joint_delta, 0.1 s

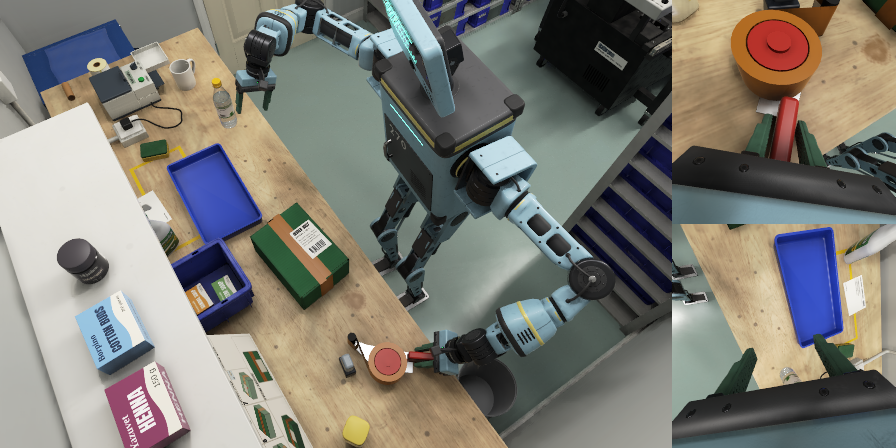R joints 101 73 -71 115 90 -91 -49, 432 -364 279, 34 9 -94, 94 0 34, 80. L joints 102 104 -124 109 112 -29 -51, 332 501 21, 53 -35 -78, -55 -83 0, 33. Torso joints 513. Base. Camera 669 691 1398, -21 -44 -87, -88 47 -2

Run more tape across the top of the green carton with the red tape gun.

L502502497501505502493519 B500500500
